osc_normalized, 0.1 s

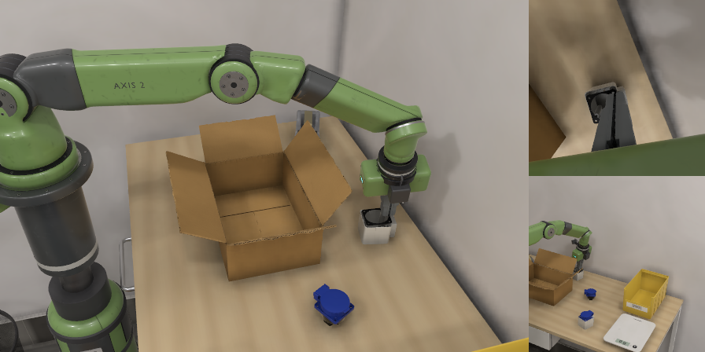R 495 352 48, -5 24 -97, 83 55 9, 1. Camera 659 -381 682, -41 68 -61, 86 51 0

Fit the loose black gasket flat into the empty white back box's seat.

[-0.001, 0.002, -0.005, 0.000, 0.000, 0.000, 1.00]
